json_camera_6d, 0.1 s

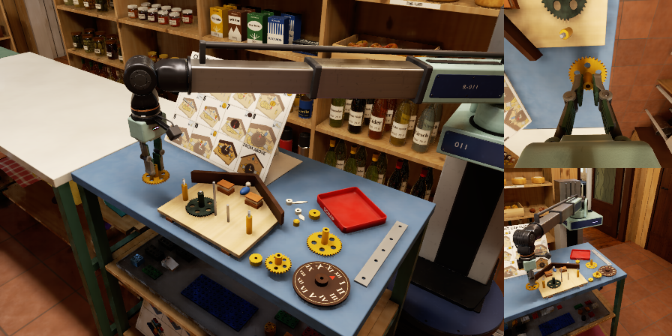R -238 -5 971, 0 85 52, -61 41 -67, 14. Base. Camera 621, 0 -85 -53
{"arm": {"position": [-0.238, -0.005, 0.971], "rotation": [0.792, 0.321, -0.519, -0.610, 0.414, -0.675], "gripper": 0.014}, "base": [0.000, 0.000, 0.000]}

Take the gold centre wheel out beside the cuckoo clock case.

{"arm": {"position": [-0.267, 0.027, 1.008], "rotation": [0.791, 0.324, -0.518, -0.611, 0.413, -0.675], "gripper": 0.008}, "base": [0.000, 0.000, 0.000]}
